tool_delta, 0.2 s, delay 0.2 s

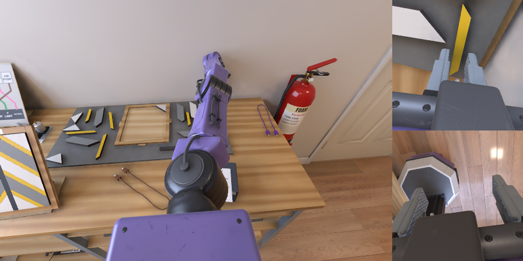R 348 447 -370, 0 100 0, 7 0 -100, 94. L 74 556 783, 0 100 0, -21 0 98, 24. Base. Head 86 45. Camera 593, 0 71 71, 100 0 0

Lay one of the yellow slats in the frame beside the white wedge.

R500500500 L500500508500500500500 B500500500
